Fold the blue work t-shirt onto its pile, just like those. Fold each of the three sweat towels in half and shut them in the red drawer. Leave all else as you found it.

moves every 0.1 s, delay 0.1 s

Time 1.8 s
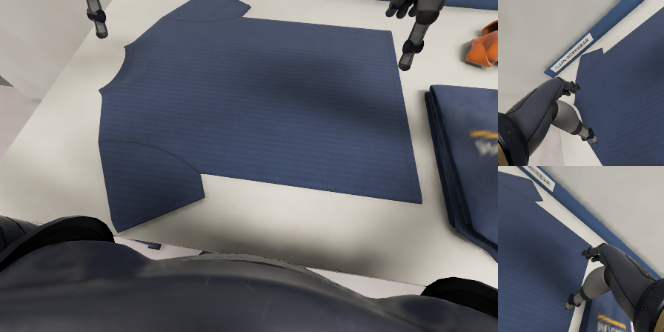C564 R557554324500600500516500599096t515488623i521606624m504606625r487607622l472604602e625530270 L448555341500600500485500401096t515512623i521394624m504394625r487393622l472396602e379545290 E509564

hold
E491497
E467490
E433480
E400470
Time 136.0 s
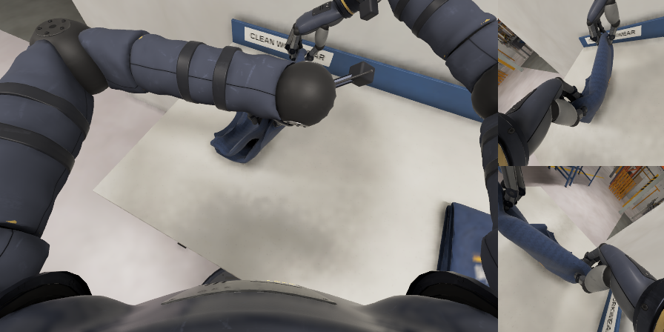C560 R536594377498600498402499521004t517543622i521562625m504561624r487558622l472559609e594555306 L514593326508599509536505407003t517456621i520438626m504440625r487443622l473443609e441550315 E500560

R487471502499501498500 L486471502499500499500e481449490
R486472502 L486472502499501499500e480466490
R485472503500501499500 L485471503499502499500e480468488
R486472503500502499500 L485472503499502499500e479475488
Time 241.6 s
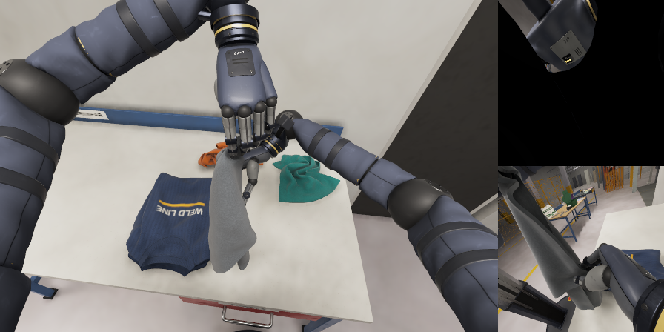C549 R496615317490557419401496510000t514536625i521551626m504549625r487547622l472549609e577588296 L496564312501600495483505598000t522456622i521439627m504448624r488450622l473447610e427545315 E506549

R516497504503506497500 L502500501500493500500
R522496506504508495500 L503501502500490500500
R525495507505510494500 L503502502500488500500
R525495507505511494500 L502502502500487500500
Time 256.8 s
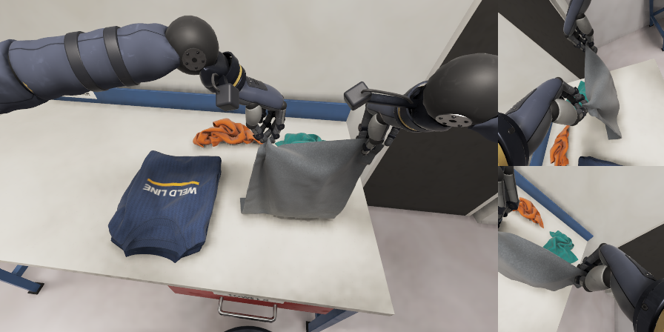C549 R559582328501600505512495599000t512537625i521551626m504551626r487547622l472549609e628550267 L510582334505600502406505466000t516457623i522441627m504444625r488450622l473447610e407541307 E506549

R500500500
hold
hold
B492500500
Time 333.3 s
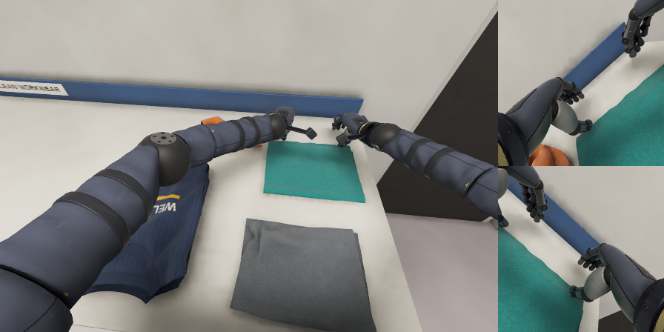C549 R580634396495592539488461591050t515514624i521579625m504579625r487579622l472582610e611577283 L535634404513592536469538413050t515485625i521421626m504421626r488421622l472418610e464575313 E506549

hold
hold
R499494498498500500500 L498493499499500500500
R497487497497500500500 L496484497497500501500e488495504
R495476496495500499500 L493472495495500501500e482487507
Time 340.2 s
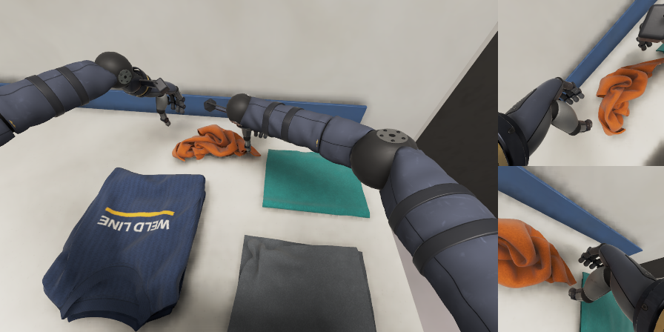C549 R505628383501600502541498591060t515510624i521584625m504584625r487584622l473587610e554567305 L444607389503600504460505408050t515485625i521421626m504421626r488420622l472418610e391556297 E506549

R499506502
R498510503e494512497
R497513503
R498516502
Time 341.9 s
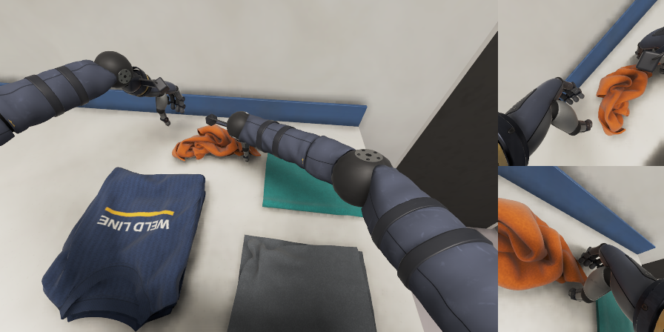C549 R504641385500600502541498591060t515509624i521584625m504584625r487585622l473587610e548576303 L444607389503600504460505408050t515485625i521421626m504421626r488420622l472418610e391556297 E506549

R500502500t500501500r500497500l500497500
Rt501507500i500497500m500498500r500494500l500494500
Rt501516499i500492500m500496500
Rt502524497i500488499m500494499
Rt501519497i500490499m500494499r500497500l500497500
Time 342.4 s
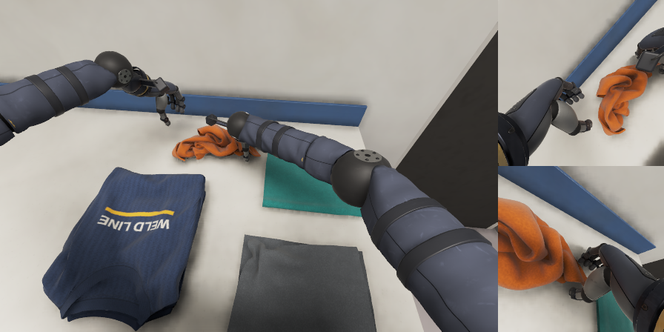C549 R504641385500600502540498591054t515513624i521581625m504583625r487580622l473582610e548576303 L444607389503600505460505408050t515485625i521421626m504421626r488420622l472418610e391556297 E506549

R501502500t499492501i500502500m500499500r500501500l500501500
Rt499483503i500506501
R500501499t499484502i500508501
Rt499488501i500503500
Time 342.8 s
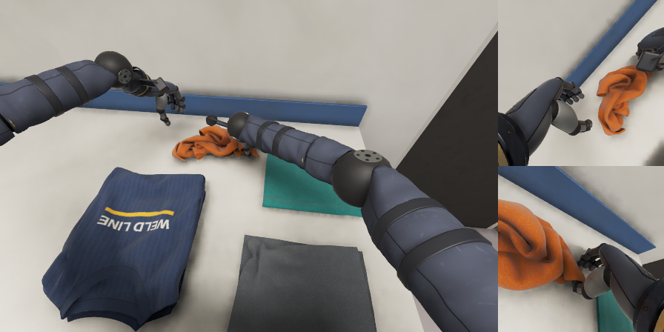C549 R504641385500600503541498591044t515520624i521578625m504579625r487579622l473582610e548576303 L444607389503600504460505408050t515485625i521421626m504421626r488420622l472418610e391556297 E506549

Rt499491500i500501500
Rt500497500i500496500m500497500r500498500l500498500
Rt500506500i500497500m500499500
Rt501515498i500494499m500497499
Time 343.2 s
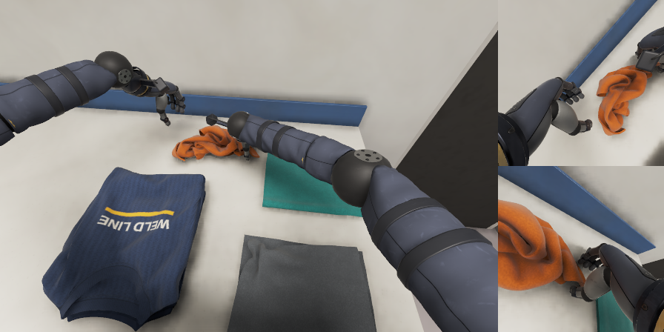C549 R504641385500600502541498591048t515515624i521578625m504578625r487579622l473581610e548576303 L444607389503600504460505408050t515485625i521421626m504421626r488420622l472418610e391556297 E506549

Rt502523496i500491499m500496499r500496500l500496500
Rt501518497r500495500l500495500
Ri500494499m500495500r500494500l500494500
R500502500t500500501i500497500r500494500l500494500
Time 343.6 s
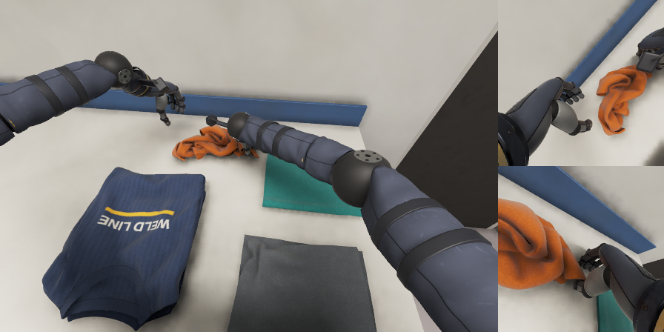C549 R504642385500600502541498591024t516534621i521571625m504575624r487575622l473577610e548576303 L444607389503600504460505408050t515485625i521421626m504421626r488420622l472418610e391556297 E506549

Rt500496501r500495500l500495500
Rt500495502i500500501m500498501r500496500l500496500
Rt499495502r500497500l500497500
Ri500501500
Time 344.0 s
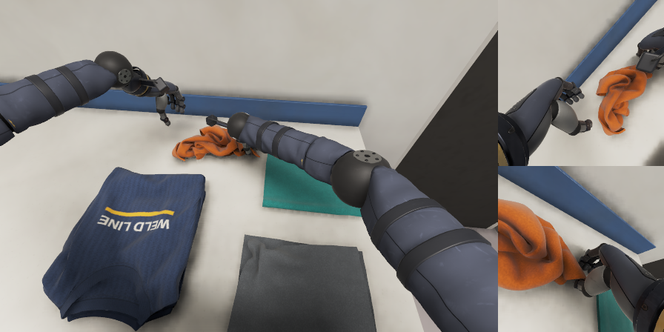C549 R504642385500600503541497591022t516533623i521569625m504571625r487568622l473570610e548576303 L444607389503600505460505408050t515485625i521421626m504421626r488420622l472418610e391556297 E506549

R500503499t499496501r500498500l500498500
Ri500500501m500499500r500498500l500498500
Rt499494501i500500501r500500499l500500499
Rt499491501i500501500m500501500r500504500l500504500
R500503499t499491501i500502500m500502500r500506500l500507500
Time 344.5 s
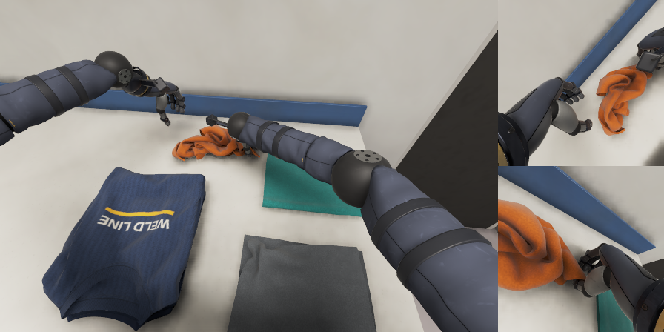C549 R504642385500600503541497591025t515530623i521570626m504570625r487567621l473569609e548576303 L444607389503600505460505408050t515485625i521421626m504421626r488420622l472418610e391556297 E506549

Rt500491501r500506500
Rt499490502r500503500
R500502499t500494502r500498500l500497500
Rt500503500i500496499m500498500r500494500l500494500
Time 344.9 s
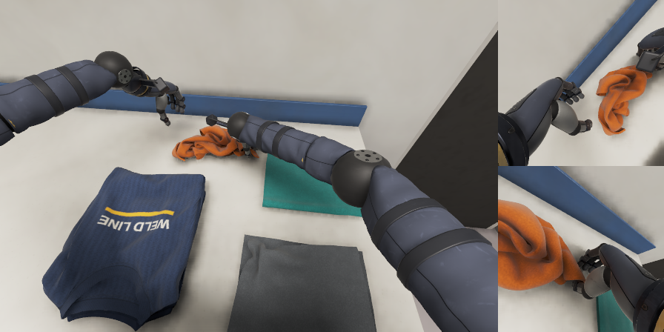C549 R504641385500600503541498591031t515526624i521572626m504572625r487572622l472574609e548576303 L444607389503600505460505408050t515485625i521421626m504421626r488420622l472418610e391556297 E506549

Rt501511497i500492498m500497499
Rt501517496i500490498m500495499
Rt502517495i500491498m500495499r500498500l500498500
Rt501514496i500492498m500495499r500498500l500498500
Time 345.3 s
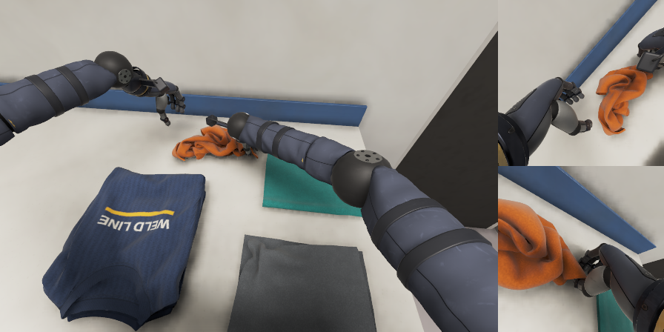C549 R504642385500600502541498591013t516538621i521563624m504568624r487566622l472568609e548576303 L444607389503600504460505408050t515485625i521421626m504421626r488420622l472418610e391556297 E506549

Rt501507498m500495500r500497500l500497500
R499502500t500501500i500498500m500497500r500497500l500496500
Rt499497502i500499501m500499501r500497500
Rt499494503i500500501m500501501r500497500l500497500
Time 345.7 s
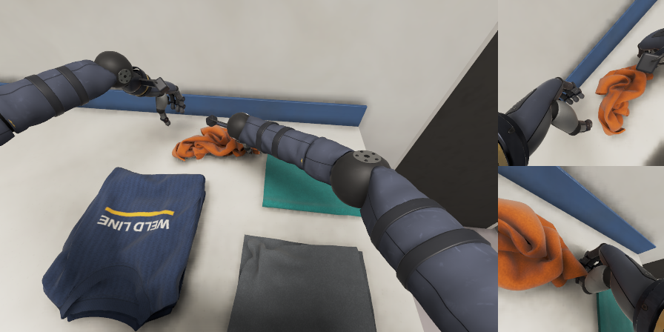C549 R504642385500600503541497591004t517543620i521560624m504563624r487563622l472564609e548576303 L444607389503600505460505408050t515485625i521421626m504421626r488420622l472418610e391556297 E506549

Rr500497500l500498500
Rt499495502m500500501r500497500l500497500
Rt499498501
Rt500504499i500497500m500498500
Rt501511496i499493498m500496499r500499500
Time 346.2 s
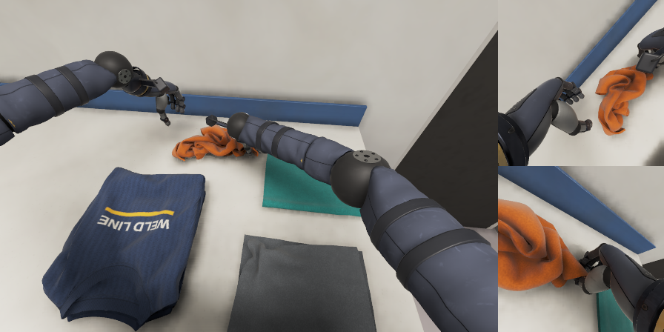C549 R504642385500600503541497591007t516539622i521560624m504563624r487559622l472561609e548576303 L444607389503600505460505408050t515485625i521421626m504421626r488420622l472418610e391556297 E506549

Rt501515494i499491497m500495498
Rt501514494i499491497m500495499r500498500l500499500
Rl500498500
hold
Rt502513494i500490497m501497499r500499500
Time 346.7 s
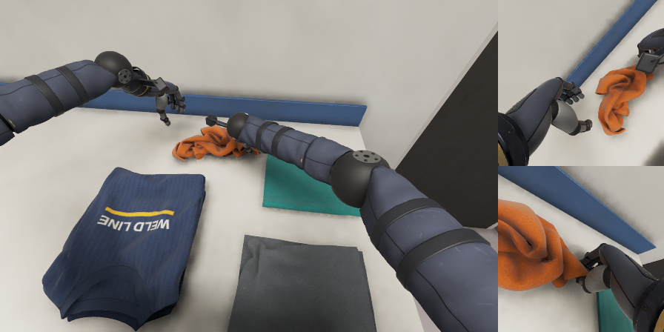C549 R504642385500600503541497591000t516544621i521559624m504558624r487556622l472558609e548576303 L444607389503600505460505408050t515485625i521421626m504421626r488420622l472418610e391556297 E506549

Rr500499500l500499500
Rt502514494i500489497
Rm500497499r500499500
R500502499l501499500
Rm500496499r500499500
Rt502515494i499489496
Rr500499500l500499500
Ri499488496
Rm500495498r500499500l500499500
Rt502515493
R501499499i500487496r500499500l500499500
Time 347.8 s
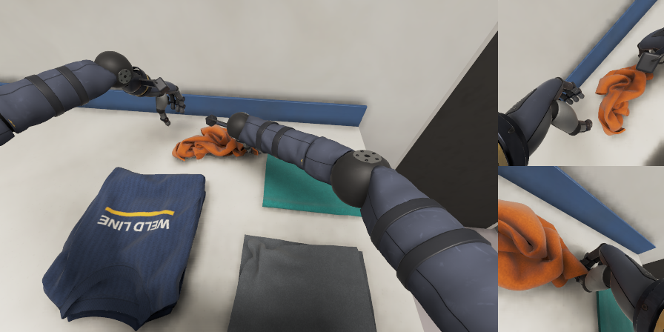C549 R504642385500600503541497591000t516544622i520559625m504557624r487554622l473556609e548576303 L444607389503600505460505408050t515485625i521421626m504421626r488420622l472418610e391556297 E506549

R501495499t502516493
R501487500
R500481500i499487495r500499500l500499500
R499477500m500496498
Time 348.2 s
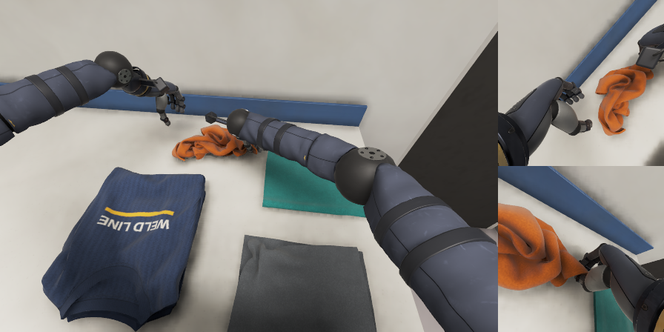C549 R504637385500600502540498591000t516544622i521558625m504556624r487553622l472555609e550574303 L444607389503600504460505408050t515485625i521421626m504421626r488420622l472418610e391556297 E506549

R499477499t501517492
R497477497
R495477496
R495479495
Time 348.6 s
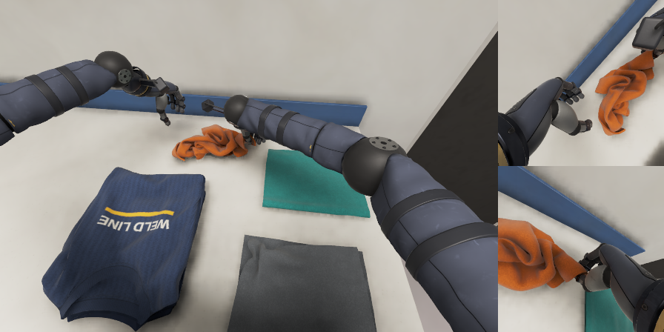C549 R503627384500600503540498591000t516544622i521558625m504556624r487553622l472555609e552570305 L444607389503600504460505408050t515485625i521421626m504421626r488420622l472418610e391556297 E506549

R495481495e502487502
R495485495
R496490496
hold
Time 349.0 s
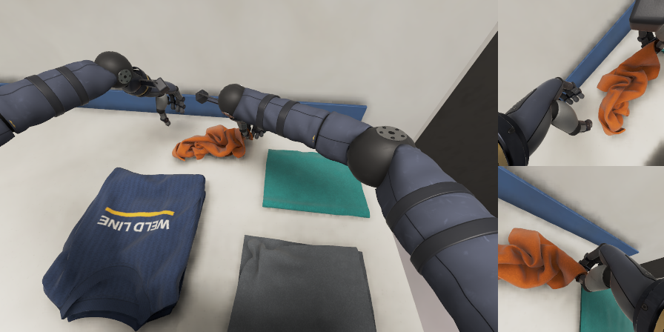C549 R501621382500600503541497591000t516544622i521558625m504556624r487553622l472555609e553566305 L444607389503600504460505408050t515485625i521421626m504421626r488420622l472418610e391556297 E506549

hold
R500500500
hold
R500499500
R498495500500499500500 L498498499500501500500
R494489500500498500500 L496496497501502500500t500501500i500499500m500499500r500499500l500499500
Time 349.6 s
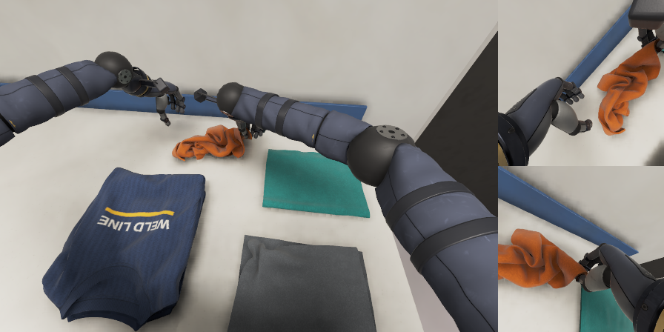C549 R500620382500600502541498591000t516544622i521558625m504556624r487553622l472555609e552566305 L444607389503600504460505408050t515485625i521421626m504421626r488420622l472418610e391556297 E506549

R490481500500496499500 L492494495502503499500
R487474500500495499500 L490492493502505499500r500498500
R486469500500494500500 L489491491502506499500t500501500i500499500r500499500
R486468499500494500500 L488491490503506499500t500501500i500499500m500499500r500499500l500499500
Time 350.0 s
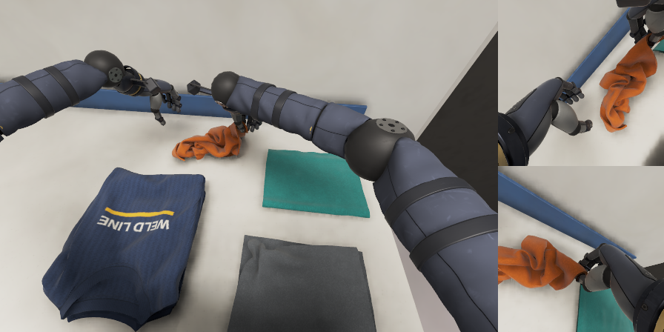C549 R496611382501600502534498594000t516544622i521558625m504556624r487553622l472555609e549560306 L441604386504600507455508411051t515486625i521420626m504420626r488419622l472417610e387555293 E506549

R489467498500494500500 L488491490503506498500
R491467498500494500500 L489492489502506498500t500502500i500498500m500499500r500499500l500499500
R493467497500494500500 L489494488502506499500i500499500
R495468496500494500500e503480500 L489495488503507499500i500499500m500499500r500499500l500499500
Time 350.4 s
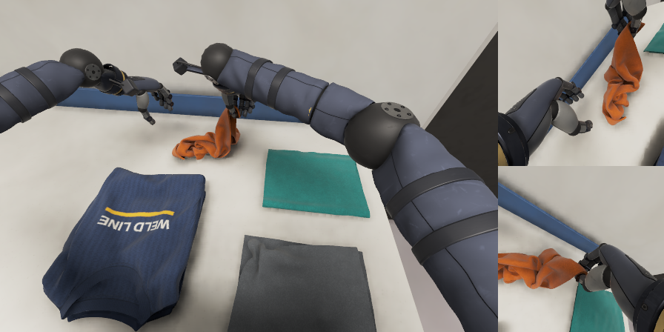C549 R491597381501600502526498597000t516544622i521558625m504556624r487553622l472555609e548553306 L436601382507599510447513416054t514487625i521419626m504419626r487418622l472416610e381556286 E506549

R499467496501494500500e507476500 L489496487503507497500r500499500
R501467495501494500500e508476500 L490496486504507496500t501501500i500499500m500499500r500499500
R502467493500495500500e508479499 L490496485504507496500r500499500
R502467492500495500500e509479498 L490496484504508495500i500499500m500499500r500499500l500499500
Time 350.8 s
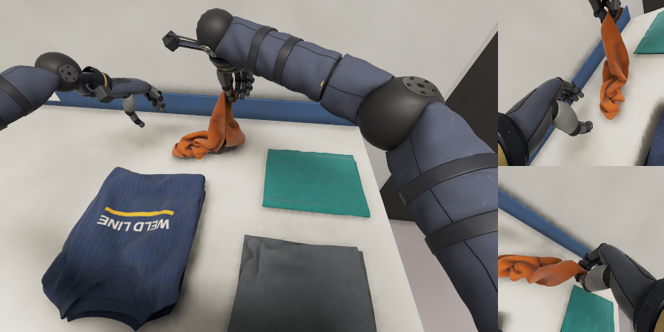C549 R490584380501600503518497598000t516544622i521558625m504556624r487553622l472555609e551545306 L432599377511598515440518422055t515488625i521418626m504418626r487418622l472415609e377557281 E506549

R504468490500495500500e511476497 L490498483505508495500t500501500i500499500r500499500
R506468489500495500500e514475496 L490498483505508495500i500499500m500498500r500499500
R508468488501495500500e516479496 L491498482504508496500t500501500r500499500
R509468487501495500500e516483496 L491498482504507496500t500501500i500499500r500499500l501499500
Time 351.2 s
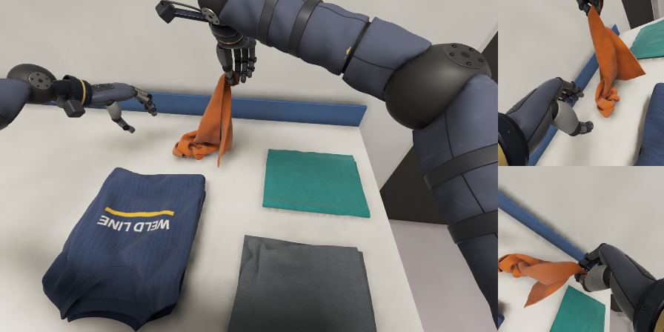C549 R492568375501600504510496599000t516544622i521558625m504556624r487553622l472555609e558534304 L427598369521596520432530433058t515489625i521417626m504417626r487416622l472414609e371558270 E506549

R510470487500495500500e516485495 L492499482504507496500
R510473488500495500500 L493499483504506496500
R509479490 L495500487502505497500
R507486493500498500500 L497500492501504498500
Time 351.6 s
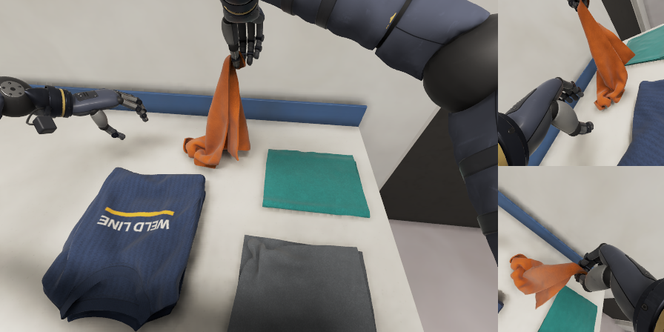C549 R496556370501600505503495600000t516544622i521558625m504556624r487553622l472555609e564528302 L424597362529593524428537442059t515490625i521416626m504416626r487416622l473413609e368558263 E506549

R503493497 L499501496
hold
L500500500
hold
